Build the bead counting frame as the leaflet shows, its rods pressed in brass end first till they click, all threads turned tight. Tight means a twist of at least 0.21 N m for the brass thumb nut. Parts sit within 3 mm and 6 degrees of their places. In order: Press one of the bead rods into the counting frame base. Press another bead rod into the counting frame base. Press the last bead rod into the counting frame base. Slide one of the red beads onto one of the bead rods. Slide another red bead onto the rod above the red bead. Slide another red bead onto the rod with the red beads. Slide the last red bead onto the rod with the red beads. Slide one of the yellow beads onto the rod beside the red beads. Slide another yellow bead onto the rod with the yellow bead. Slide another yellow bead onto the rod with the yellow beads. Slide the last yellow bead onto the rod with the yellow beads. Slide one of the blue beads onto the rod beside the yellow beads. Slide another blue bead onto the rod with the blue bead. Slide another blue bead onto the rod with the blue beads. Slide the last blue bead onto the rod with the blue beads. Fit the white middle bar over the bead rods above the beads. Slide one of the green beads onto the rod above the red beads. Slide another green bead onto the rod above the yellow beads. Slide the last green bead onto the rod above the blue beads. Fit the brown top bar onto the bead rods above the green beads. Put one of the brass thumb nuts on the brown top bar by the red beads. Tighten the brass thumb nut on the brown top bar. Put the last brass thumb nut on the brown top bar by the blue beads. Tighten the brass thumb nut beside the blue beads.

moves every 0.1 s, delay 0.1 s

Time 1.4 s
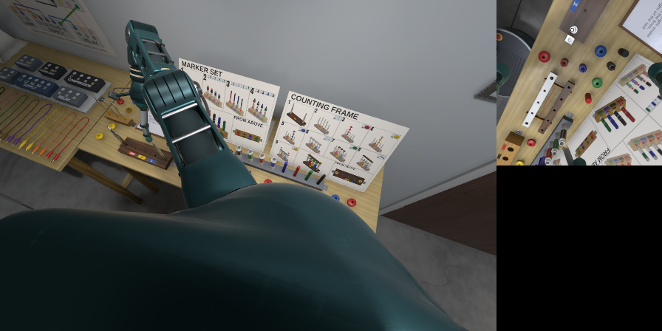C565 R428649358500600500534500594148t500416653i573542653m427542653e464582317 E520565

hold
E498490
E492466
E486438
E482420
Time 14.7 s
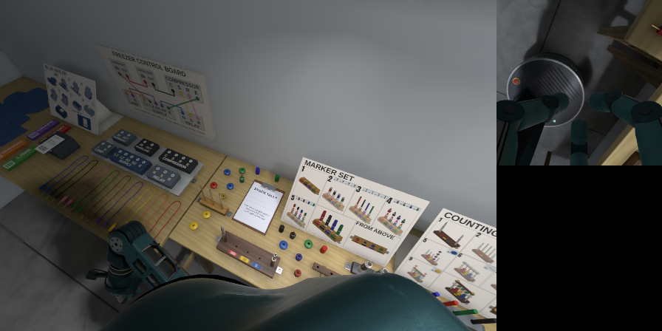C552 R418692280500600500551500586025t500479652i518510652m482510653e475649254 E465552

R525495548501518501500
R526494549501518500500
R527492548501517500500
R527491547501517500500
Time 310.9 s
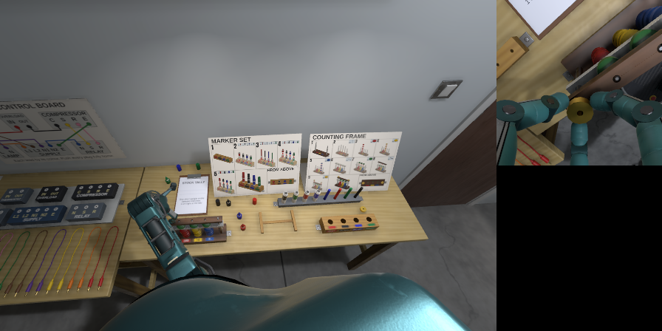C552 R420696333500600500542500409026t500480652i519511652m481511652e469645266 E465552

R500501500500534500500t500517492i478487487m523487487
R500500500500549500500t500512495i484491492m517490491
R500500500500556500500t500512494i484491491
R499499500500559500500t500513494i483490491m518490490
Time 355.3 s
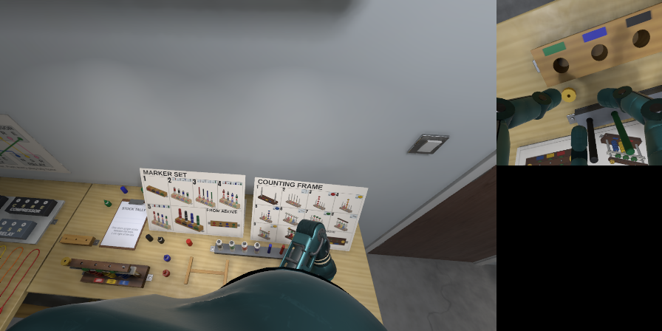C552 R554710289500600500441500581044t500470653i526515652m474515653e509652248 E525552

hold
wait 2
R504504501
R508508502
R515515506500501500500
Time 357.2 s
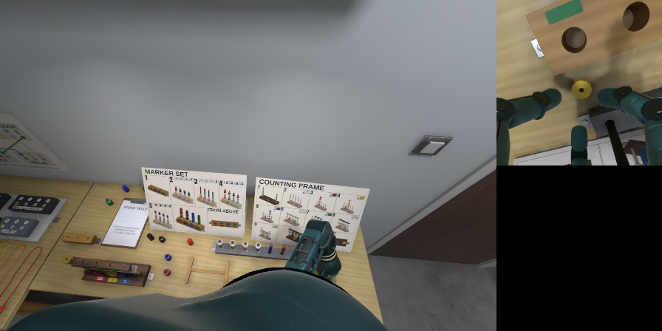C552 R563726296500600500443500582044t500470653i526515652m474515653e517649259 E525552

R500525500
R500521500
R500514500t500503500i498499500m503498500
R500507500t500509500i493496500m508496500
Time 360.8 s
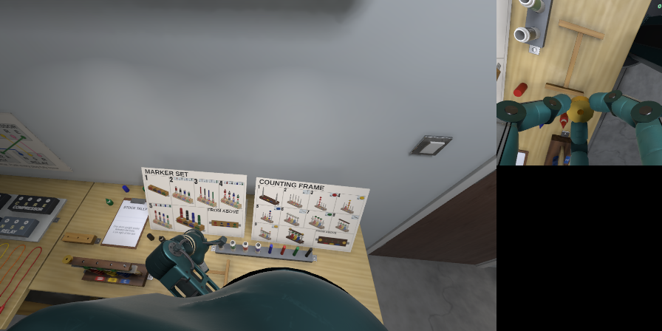C552 R452688295501600496481496402021t500481651i518510652m484509651e497652245 E525552

R437487499501466502500i489490494m508495496
R438487499501466502500i489490494m508495496
R438486498501466502500i489490493m508495496
R439486497501466502500i489490493
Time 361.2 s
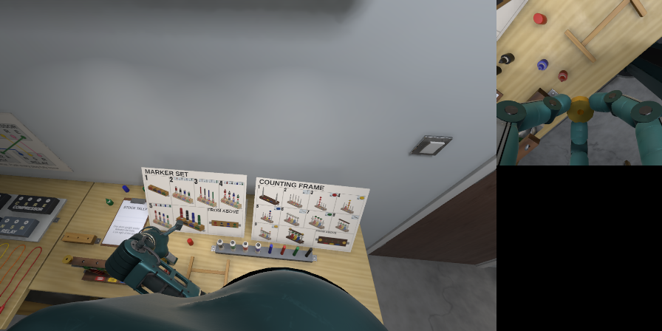C552 R429684295501600497524497403021t500481651i518510652m484509651e486650250 E525552

R440486497501467502500i489490494
R446490497501470501500i490490494
R455499497501475501500i490490494
R469507497501483502500i489490494
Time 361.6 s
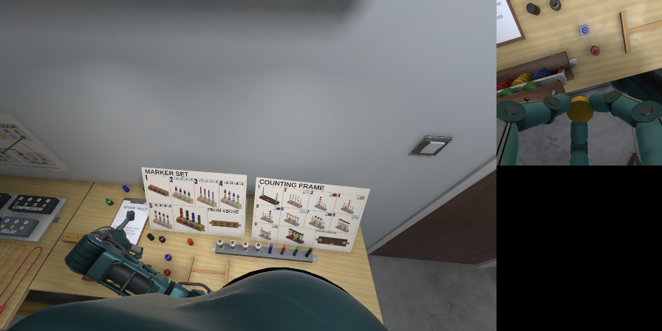C552 R404678294502600499566498425021t500481651i518510652m484509651e471644255 E525552

R484511499500492502500i489490494
R495509500500497501500i489490494
R499504500i489490494
Ri489490494m507495497
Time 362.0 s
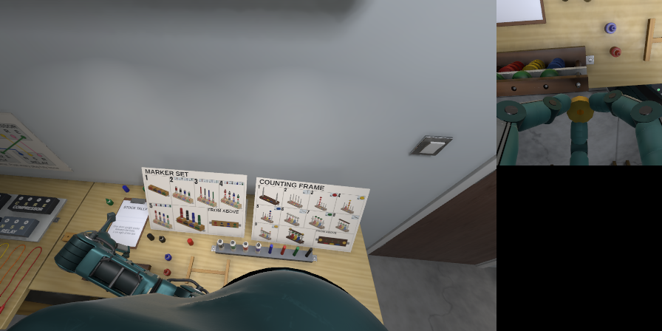C552 R395682294501600500577499437021t500481651i518510652m484509651e467642257 E525552

R500500499500500501500i489490494m507495497
R500500500i489490493
Ri489490493m508495496
R500502500i489490493
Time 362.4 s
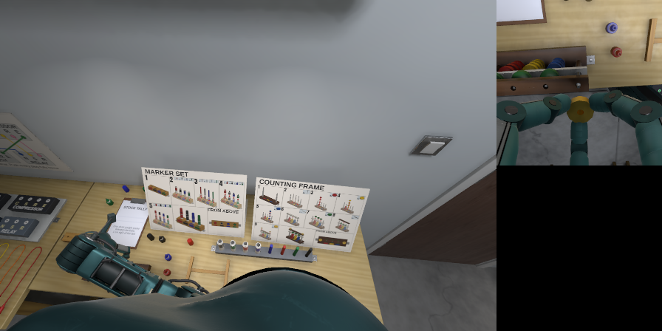C552 R395682293500600500578500437022t500481651i518510652m484509652e467642256 E525552

R500507500i490490494e500507500
R500512500i490490494e499514500
R500513500i490490494e499515500
Ri490490494e500508500
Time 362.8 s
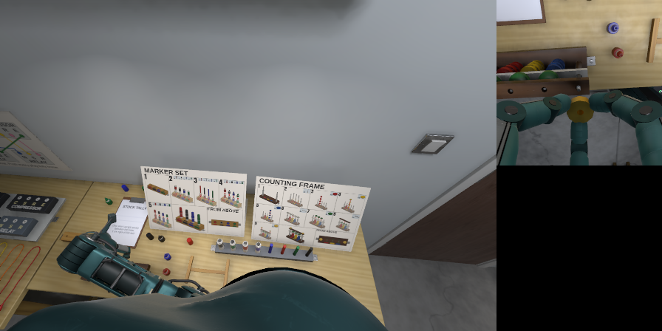C552 R395683293500600500578500437021t500481651i517510652m484509652e467642256 E525552

R500501500i490490494
Ri490490494
Ri490490494m507495497
Ri490489494m507495497
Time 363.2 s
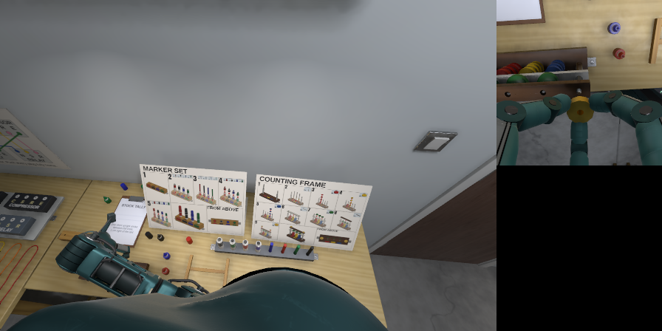C552 R395682293500600500578500437021t500481651i517510652m484509652e467642256 E525552

Ri490489493m507495496
R500503500i490489493m507495496
R499506499i490489493m507495496
R499507499i490489494m507495496
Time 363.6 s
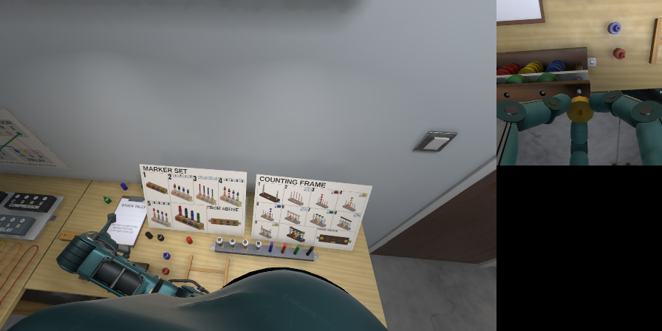C552 R395684293500600500578500437021t500481651i517510651m484509652e467642256 E525552

R500508499i490489494m507495496
R500508500i490489494
R500508500i490489494m507495497
R500509500i490489494m507495497
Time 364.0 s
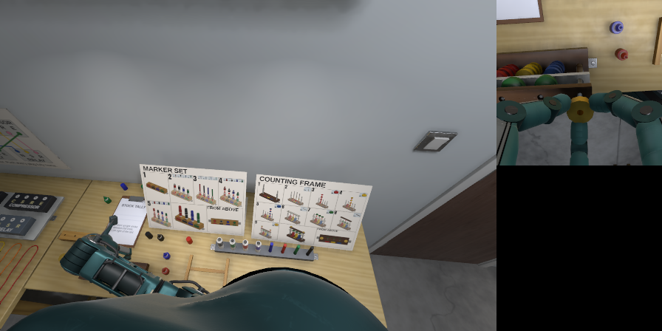C552 R395687293500600500578500437021t500481651i517510651m484509651e468642256 E525552

R500509500i490489494m507495497
R501508500i490489494m507495497
R501507499i490489494m507495497
R500505499i490489494m507495497
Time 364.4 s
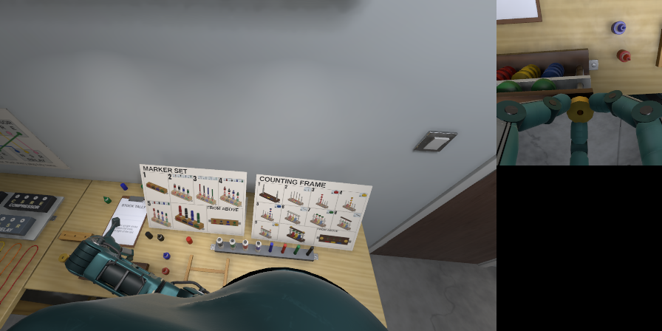C552 R395690293500600500578500437022t500481651i517510651m484509652e468643256 E525552

Ri490489494m506495497
Ri490489494m506495496
Ri490489494m506495496
R500501499500502500500t501511496i488488493m508494496
R501501499500519500500t501519490i478481484m520487488
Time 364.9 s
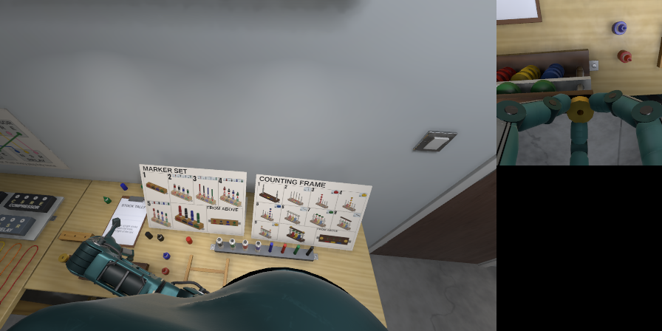C552 R395691293500600500577500437021t500481651i518510651m484509651e468643256 E525552

R501501499500541500500t501528483i467476472m531481476
R501502499500554499500t501529482i467476472m531481476
R501501500500558499500t501529482i467476471m530481476
R502501499500559500500t501528482i467476471m530482476
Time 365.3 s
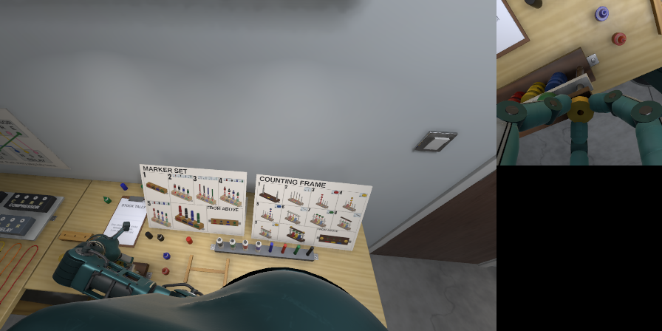C552 R395691293500600500538500407019t500483651i517510651m486508651e463640255 E525552

R502501499500558500500t501528482i467476471m530482476
R502500499500558499500t501528483i467476472m530482477
R502500498500558499500t501528483i467476472m530482477
R501500498499557499500t501528483i467476472m530482477
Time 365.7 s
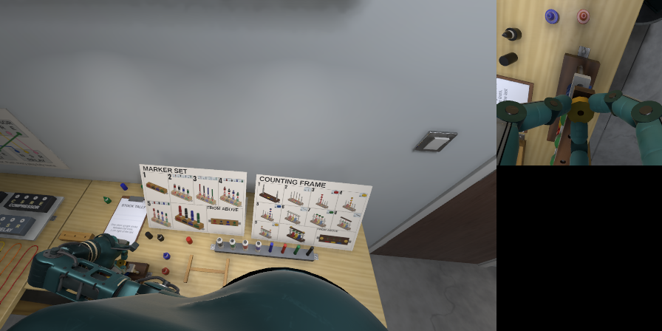C552 R395691294499600500454500411019t500483651i517510651m486508651e450630257 E525552

R501500497499555499500t501525485i469479475m527483480
R502500497500539499500t500512494i485489491m513492492
R501500497500517499500t500499500i500500501m501500500
Ri501500500m499500500
